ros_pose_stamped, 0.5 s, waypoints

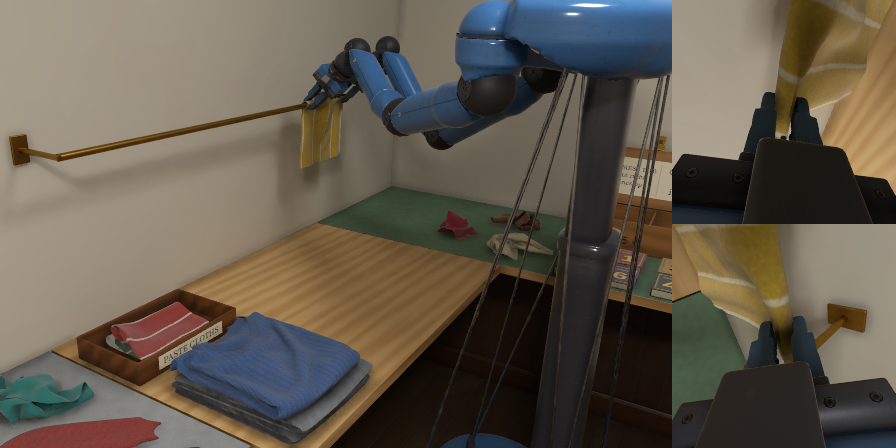R 751 -339 478, 71 -1 -71, 71 0 71, 19. L 752 -159 478, 70 -1 -71, -71 0 -70, 18. Base. Camera -332 1453 769, 49 -80 -33, -85 -53 2
right_pose: {position: {x: 0.7510, y: -0.3392, z: 0.4784}, orientation: {x: 0.655, y: 0.651, z: 0.270, w: 0.273}}
right_gripper: {position: 0.0186}
left_pose: {position: {x: 0.7524, y: -0.1591, z: 0.4778}, orientation: {x: -0.651, y: 0.657, z: -0.271, w: 0.267}}
left_gripper: {position: 0.0184}
base: {forward: 0.0000, left: 0.0000, turn_left: 0.000}

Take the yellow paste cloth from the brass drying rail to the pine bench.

right_pose: {position: {x: 0.7453, y: -0.3381, z: 0.4833}, orientation: {x: 0.655, y: 0.652, z: 0.269, w: 0.271}}
right_gripper: {position: 0.0134}
left_pose: {position: {x: 0.7456, y: -0.1582, z: 0.4836}, orientation: {x: -0.650, y: 0.654, z: -0.274, w: 0.271}}
left_gripper: {position: 0.0131}
base: {forward: -0.0001, left: -0.0004, turn_left: 0.000}
